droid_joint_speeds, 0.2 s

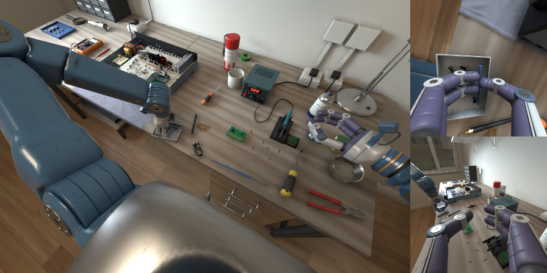R joints 149 24 127 -89 58 107, 517 -79 240, 41 90 -17, 91 -41 0, 19, tips 0 -18 145, 12 17 147, -12 18 147. L joints 153 65 132 70 59 77, 401 395 10, 14 22 -96, 94 28 20, 0, tips 0 9 130, 12 -7 130, -12 -6 131. Torso joints 621. Camera 135 35 607, 44 27 -86, 52 -86 -1

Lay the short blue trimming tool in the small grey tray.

[0.00, 0.00, 0.00, 0.00, 0.00, 0.00, 0.85, 0.000, 0.000, 0.000, 0.000, 0.000, 0.000, 0.000, 0.000, 0.000, 0.00, 0.00, 0.00, 0.00, 0.00, 0.00, 1.00, 0.000, 0.026, 0.015, 0.000, -0.034, 0.025, 0.000, -0.039, 0.034, 0.000]
